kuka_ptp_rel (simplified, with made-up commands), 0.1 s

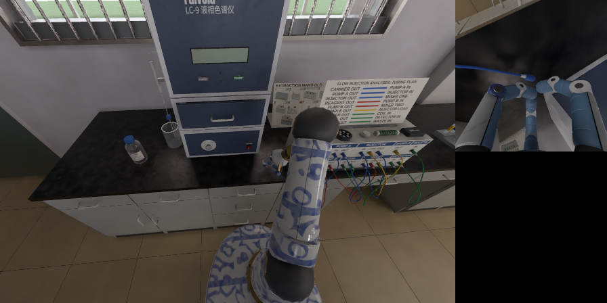R joints 18 42 -13 106 66 40 -121, 563 -130 45, 39 33 -86, 67 54 51, 9, tips 0 2 130, 15 9 132, -15 9 132. Torso joints 543. Base. Head -5 47. Camera 19 144 747, 68 -6 -73, -9 -100 0

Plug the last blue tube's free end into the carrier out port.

GRIP(21.1)
SET_thumb({thumb_x 0.0, thumb_y 5.6, thumb_z -7.3})
